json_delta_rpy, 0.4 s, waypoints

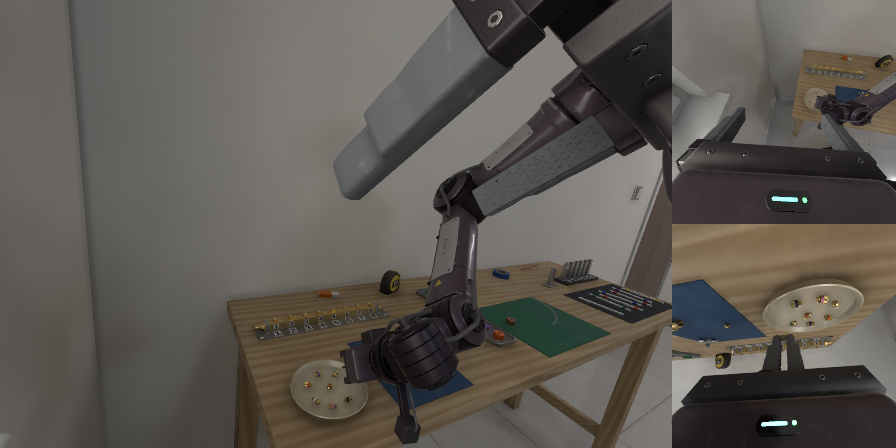R 394 -314 55, 7 -74 -67, 100 10 0, 8. L 495 -23 414, 30 -68 -67, -94 -32 -9, 110. Camera 601 123 425, -30 -93 -23, -95 28 11

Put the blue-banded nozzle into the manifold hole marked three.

{"right": {"position": {"x": 2.2, "y": -20.1, "z": 15.0}, "rotation": {"roll": -0.9, "pitch": 12.6, "yaw": 16.7}, "grip": 0.00}, "left": {"position": {"x": -0.2, "y": 0.1, "z": 0.1}, "rotation": {"roll": 0.0, "pitch": -0.1, "yaw": 0.0}}}
